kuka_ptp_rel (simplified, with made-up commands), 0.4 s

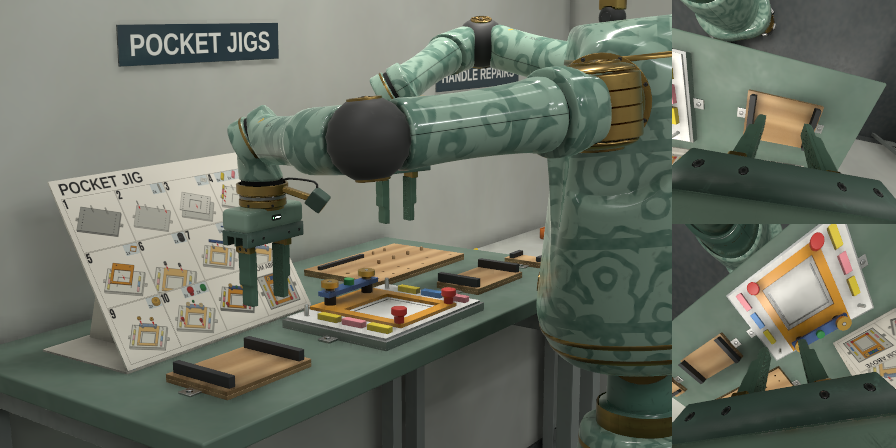R joints 112 35 -111 116 124 -89 143, 411 -136 166, 0 0 -100, 64 77 0, 40. L joints 91 50 -92 99 118 -103 61, 487 264 126, 0 0 -100, 35 94 0, 50. Torso joints 361. Base. Camera -39 1518 479, 31 -93 -19, -95 -32 -2

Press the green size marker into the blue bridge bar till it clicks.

END
